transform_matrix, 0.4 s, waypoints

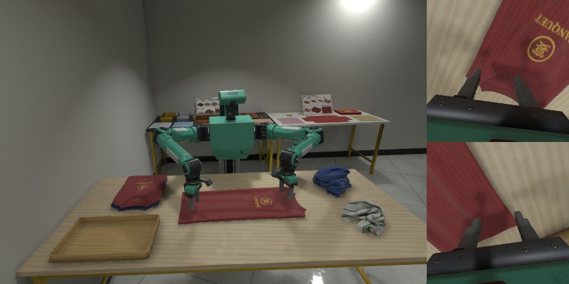R 724 -247 112, 1 0 -100, 94 -33 1, 61. L 674 230 114, 1 1 -100, -95 -32 -1, 61. Base. Camera 1690 -150 797, -94 1 -35, 2 100 -3
right matrix: 0.333 0.943 0.006 0.724 0.943 -0.333 -0.003 -0.247 0.000 0.007 -1.000 0.112; gripper: 0.061
left matrix: 0.321 -0.947 0.009 0.674 -0.947 -0.321 0.011 0.230 -0.008 -0.012 -1.000 0.114; gripper: 0.061
base: 0.000 0.000 0.000

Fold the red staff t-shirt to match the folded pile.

right matrix: 0.742 0.670 0.001 0.717 0.670 -0.742 0.000 -0.148 0.001 0.001 -1.000 0.101
left matrix: 0.732 -0.682 0.009 0.593 -0.682 -0.731 0.014 0.136 -0.003 -0.016 -1.000 0.102
